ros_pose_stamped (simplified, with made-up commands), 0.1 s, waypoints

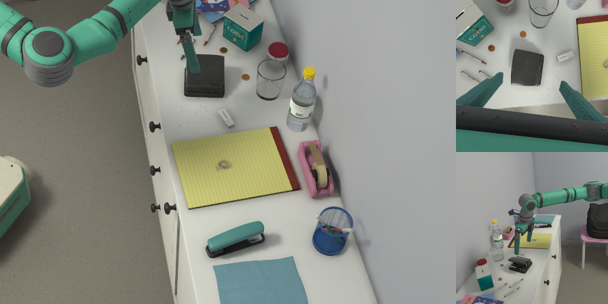R 643 358 150, 22 10 -97, 43 -90 0, 128. Camera 1237 -897 1539, -21 57 -80, 90 44 8
pose: {position: {x: 0.6432, y: 0.3578, z: 0.1499}, orientation: {x: -0.968, y: -0.222, z: -0.118, w: 0.025}}
gripper: {position: 0.1280}

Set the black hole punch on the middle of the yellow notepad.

pose: {position: {x: 0.6411, y: 0.3716, z: 0.1356}, orientation: {x: -0.969, y: -0.215, z: -0.116, w: 0.025}}
